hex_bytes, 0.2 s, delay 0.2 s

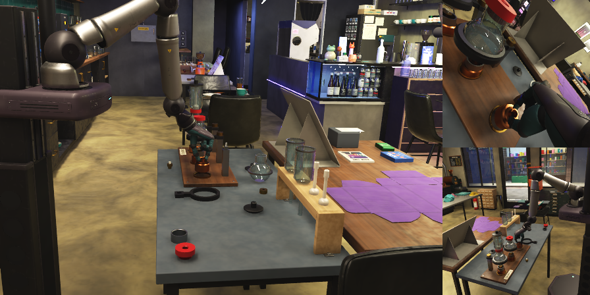R -57 456 1554, 5 100 -6, 86 -1 51, 7, tips 15 32 124, 15 63 125, 7 44 64, -10 43 57, -22 42 52. Base. Camera 544, 1 26 97, 100 -3 0

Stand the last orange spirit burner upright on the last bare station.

80C80585C800800800FFF7FF8347F38007CC7F380080C7EF800800800800800800800800800
